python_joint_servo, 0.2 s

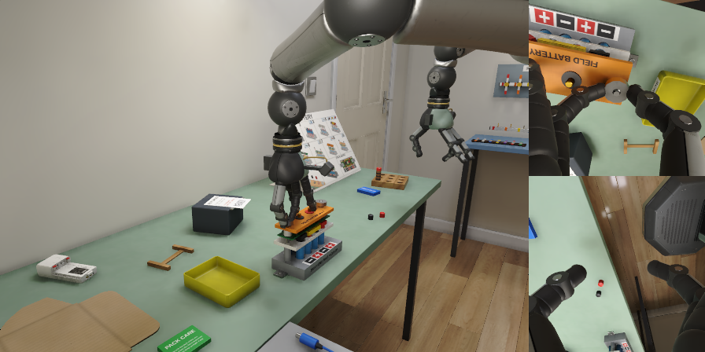R joints 112 35 -117 121 -70 8 -6, 448 -160 176, 0 -1 -100, -100 1 0, 62, tips 0 -41 138, 23 102 129, 0 39 140, -23 101 131. L joints 104 68 -116 101 -76 3 51, 477 429 127, -1 -2 -100, -32 95 -1, 19, tips 0 19 144, 23 -84 143, 0 -18 146, -23 -82 144. Torso joints 748. Base. Camera -48 949 428, 73 -63 -27, -66 -75 -1
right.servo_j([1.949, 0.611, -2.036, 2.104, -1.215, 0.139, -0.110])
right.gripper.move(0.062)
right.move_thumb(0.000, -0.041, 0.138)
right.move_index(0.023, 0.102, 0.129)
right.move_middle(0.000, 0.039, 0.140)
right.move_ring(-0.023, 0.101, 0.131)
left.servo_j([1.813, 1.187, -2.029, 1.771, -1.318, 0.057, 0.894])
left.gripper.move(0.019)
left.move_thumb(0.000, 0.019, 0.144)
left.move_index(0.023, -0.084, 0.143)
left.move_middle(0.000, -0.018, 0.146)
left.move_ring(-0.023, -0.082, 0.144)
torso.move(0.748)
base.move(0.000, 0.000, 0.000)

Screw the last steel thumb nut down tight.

right.servo_j([1.952, 0.612, -2.034, 2.105, -1.217, 0.142, -0.109])
right.move_ring(-0.023, 0.103, 0.128)
left.servo_j([1.851, 1.175, -2.073, 1.774, -1.311, 0.067, 0.502])
left.gripper.move(0.004)
left.move_thumb(0.000, -0.009, 0.130)
left.move_index(0.023, -0.088, 0.140)
left.move_middle(0.000, 0.023, 0.121)
left.move_ring(-0.023, -0.079, 0.145)
torso.move(0.747)
